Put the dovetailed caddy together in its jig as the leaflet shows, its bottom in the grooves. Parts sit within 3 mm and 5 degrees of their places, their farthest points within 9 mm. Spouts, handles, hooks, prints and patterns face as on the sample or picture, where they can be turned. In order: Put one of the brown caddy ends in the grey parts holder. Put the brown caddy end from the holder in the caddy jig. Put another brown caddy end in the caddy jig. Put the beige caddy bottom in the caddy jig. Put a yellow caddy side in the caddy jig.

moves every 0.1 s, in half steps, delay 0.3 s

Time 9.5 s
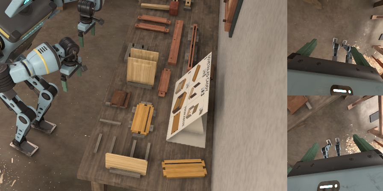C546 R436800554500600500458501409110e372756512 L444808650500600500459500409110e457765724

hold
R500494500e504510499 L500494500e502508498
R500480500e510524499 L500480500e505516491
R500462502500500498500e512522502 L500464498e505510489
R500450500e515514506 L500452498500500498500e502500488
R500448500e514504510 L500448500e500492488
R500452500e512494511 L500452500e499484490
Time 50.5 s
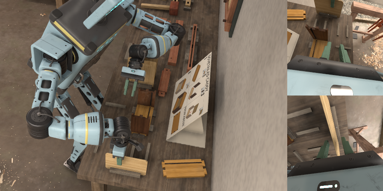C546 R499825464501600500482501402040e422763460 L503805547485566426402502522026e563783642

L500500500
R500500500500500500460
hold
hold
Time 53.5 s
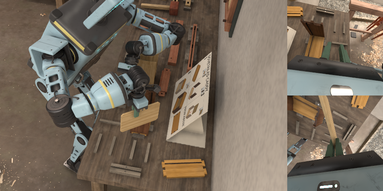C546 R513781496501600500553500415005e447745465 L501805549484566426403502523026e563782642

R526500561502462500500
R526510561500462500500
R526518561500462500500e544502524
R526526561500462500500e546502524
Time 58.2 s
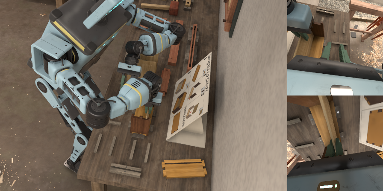C546 R529823533500600502598500482005e474766479 L501805549484566426403502523026e563782642

hold
hold
hold
R500490500
R500474500
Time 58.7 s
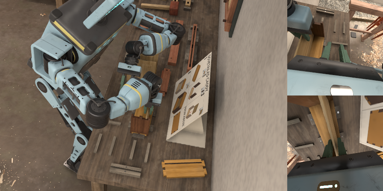C546 R529824533500600502598500482022e474766478 L501805549484566426403502523026e563783642

R500454500500500500540e502470498
R500432500500500500540
R500418500500500500540
R500414500500500500540
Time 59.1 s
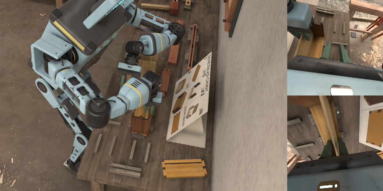C546 R529820533500600502598500482022e474763478 L501805549484566426403502523026e563783642

R500428500500500502540
R500448500500500502539
R500468500
hold
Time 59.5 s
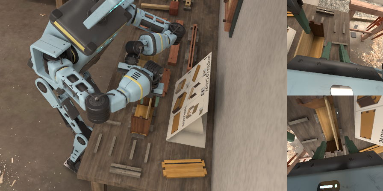C546 R529803533500600502598500482074e475755478 L501805549484566426403502523026e563783642

hold
hold
hold
R500498488500506498500
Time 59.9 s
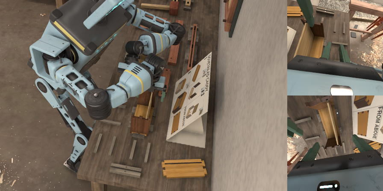C546 R529797533500600502598501482105e475753479 L501805549484566426403502523026e563783642

R499498476499514496500e480492485
R500496458501524492500
R503496445503530490500
R511498436503534490500
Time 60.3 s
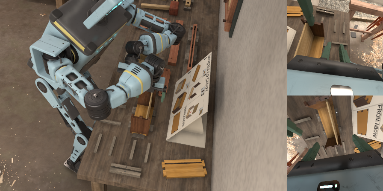C546 R529797530501600502597499478105e473752477 L501805549484566426403502523026e563783642

R521502433505536489500
R531506429505538489500
R541512428504536487500
R549516429506536487500
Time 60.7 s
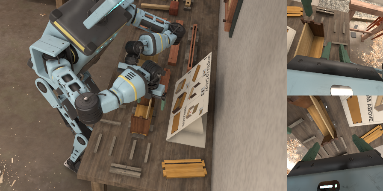C546 R532797515510599503587492451105e465753472 L501805549484566426403502523026e563783642

R553522428508536487500e489512493
R555528428508536485500
R553532432508534485500
R550538435510534485500
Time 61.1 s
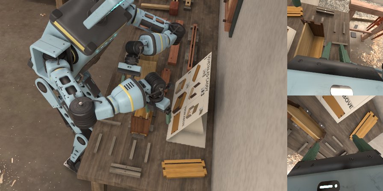C546 R541800502519598504572489432105e461756469 L501805549484566426403502523026e563783642

R546544437510534486500
R538552440512534486500
R533556447514534484500
R525560448514534484500e488534498
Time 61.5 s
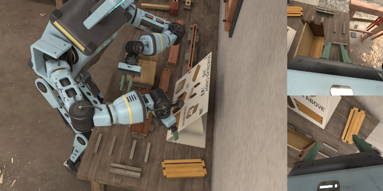C546 R552808487530595505551488415105e461762469 L501805549484566426403502523026e563783642

R521562449514532484500e486534498
R520562451514530484500e488536500
R516558455514528486500
R512542466511522488500
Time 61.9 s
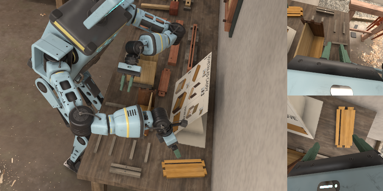C546 R558821476542591505527493404105e459770469 L501805549484566426403502523026e563783642

R507528477507516493500
R505514489
hold
R500500500
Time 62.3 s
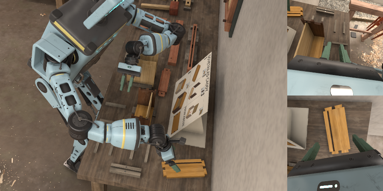C546 R561831468550587505509500400105e457776469 L501805549484566426403502523026e563783642

hold
hold
hold
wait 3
R504514499
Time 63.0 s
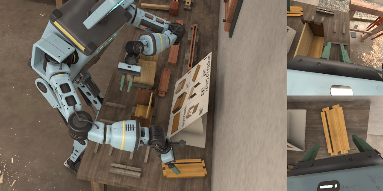C546 R561831468550587505510500400105e457776470 L501805549484566426403502523026e563783642

R508530499500500498500
R510544499
R512544498500502498500
R508538501
R504528499
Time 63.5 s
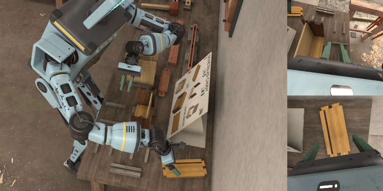C546 R563838467551586505510500400105e459779471 L501805549484566426403502523026e563783642

R500522500
R500518500
hold
R500504500
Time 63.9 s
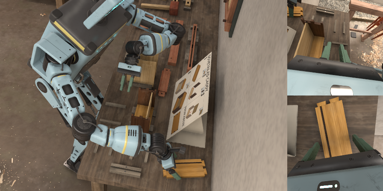C546 R563843467551586504509500400105e460783473 L501805549484566426403502523026e563783642

hold
R500500500502500500460
R500500500502500500460
R500500500500500500460
R500500500500500500460
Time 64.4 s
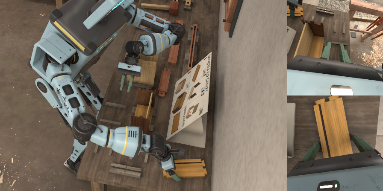C546 R564844467551586504509500400105e460783473 L501805549484566426403502523026e563783642

R500500500500500500490
R500500500500500500490
R500500500500500500490
hold
hold
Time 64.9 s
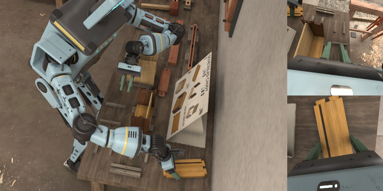C546 R564844467551586505509501400089e460783473 L501805549484566426403502523026e563783642

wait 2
R500482500 L516492496495500497540
R498460500e494474489 L533482491491498491540
R490434501508502501500 L557470488484498484540
R476422503516506502500 L573460484477498479540
R463424507527508504500 L586454480475498477540
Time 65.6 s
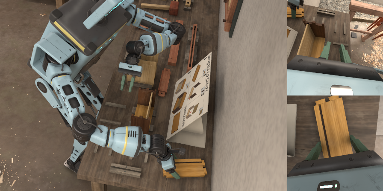C546 R563841467551586505509501400089e460781472 L504803548487564424403506522044e564782644

R455430510533510506500 L590450480472496475533
R453432512535510507500 L592450481472496474500e503482548
R456432518535510507500 L592448481474494473500e501484540
R463432523538512509500 L592448481476494473500e500486532
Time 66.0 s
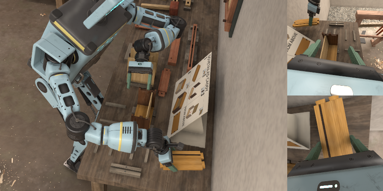C546 R556825469549585517503518402089e453775467 L522793545498551414405526518102e565778655

R468432529538512511500 L592448481476492473500e500492528
R472432534536510511500 L593450483476490471500e497500521
R479432539534510512500 L591450484476490471500e498500516
R486434544534510514500 L587452484478492473500e497504510
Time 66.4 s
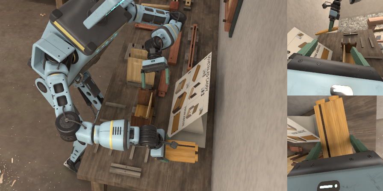C546 R548810474546582536492544410089e447772464 L542782541510534406412547507106e565775662

R490434548534508515500 L579456485481492476500e497512505
R495432551534508515500 L559466490483494482500e498508500
R499438555533508518500 L537478493488496489500e498510498
R504436558533506518500 L520488497495496495500e500506498
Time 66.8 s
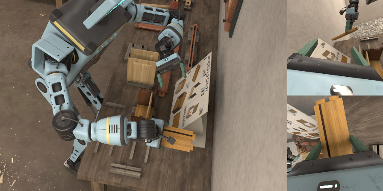C546 R544796483541575553481563425089e447768464 L560772538521515404423564493106e565775665

R508436559533506520500 L506494499
R510442561533506522500 L500502500500500500500
R514440561531506520500e532482512
R516444560529504522500
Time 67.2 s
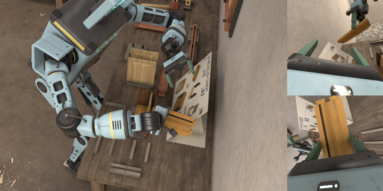C546 R544783495534565568467576443089e452766465 L566769537525510404427567488106e565776664

R520444558529504522500
R522450556530502524500
R523452551530502524500
R525456547528500525500
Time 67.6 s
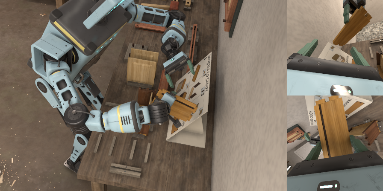C546 R548769509525552582451580465089e460763469 L565769537524509403427567488106e565776665

R524460541528500525500
R523466533526500527500
R520472526523500523500
R515478518517498518500
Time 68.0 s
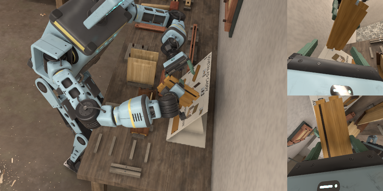C546 R553761518518540590438575479089e470761475 L565769537524509403427567488106e565776665

R510486511512498513500
R505492505e510506511
hold
hold
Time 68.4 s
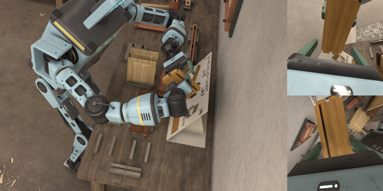C546 R556756522511529595427567488089e477761480 L565769537524509403427567488106e565776665

hold
hold
L508500485500498500500
L516502470
L519502461498498500500
